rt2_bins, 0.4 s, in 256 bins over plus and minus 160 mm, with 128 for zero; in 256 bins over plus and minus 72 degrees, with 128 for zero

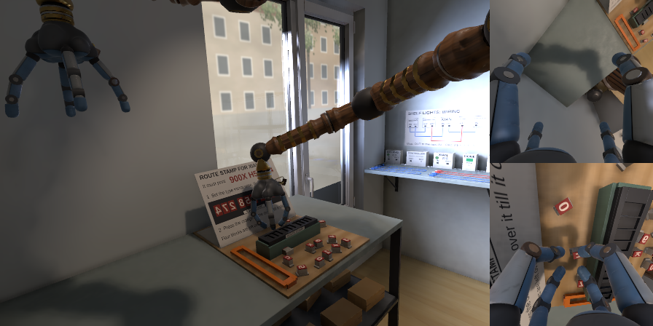R 737 -242 61, -16 1 -99, -73 67 13, 42, tips 0 -31 179, 31 0 179, 0 31 179, -31 0 179. L 764 341 534, 0 0 -100, 0 -100 0, 195, tips 0 110 179, 110 0 179, 0 -110 179, -110 0 179. Base. Camera 43 412 483, 78 -60 -18, -62 -78 -8

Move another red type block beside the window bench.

0 128 128 124 128 128 128 200 128 128 128 128 128 128 128 128 128 128 128 128 128 128 128 128 128 128 0 128 128 128 128 128 128 128 128 128 128 128 128 128 128 128
